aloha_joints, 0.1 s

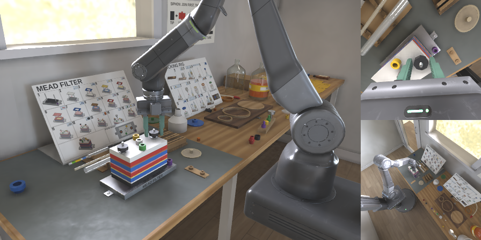R joints -21 38 91 0 51 -124, 524 112 142, 0 0 -100, -58 -82 0, 40. Torso joints 445. Base. Camera -87 732 522, 58 -73 -36, -77 -63 3
[-0.373, 0.667, 1.594, 0.002, 0.882, -2.157, 0.36, 0.445, 0.000, 0.000, 0.000]

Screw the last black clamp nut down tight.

[-0.374, 0.667, 1.595, 0.001, 0.881, -2.540, 0.16, 0.445, 0.000, 0.000, 0.000]
